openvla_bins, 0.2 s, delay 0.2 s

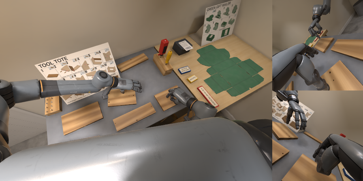R 209 38 664, -33 12 94, -45 -89 -4, 0, tips 23 44 80, 23 47 123, 6 44 75, -13 40 67. L -31 4 680, 25 32 91, -97 15 21, 96, tips 17 12 122, 29 -106 124, 6 -107 124, -18 -106 121. Base. Head -9 62. Camera 699, 0 -46 -89

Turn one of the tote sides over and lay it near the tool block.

128 128 128 128 128 128 0 128 128 128 128 128 128 128 128 128 128 128 128 133 129 127 129 134 156 255 128 128 128 128 128 128 128 128 128 128 128 128 128 128 128 128 128
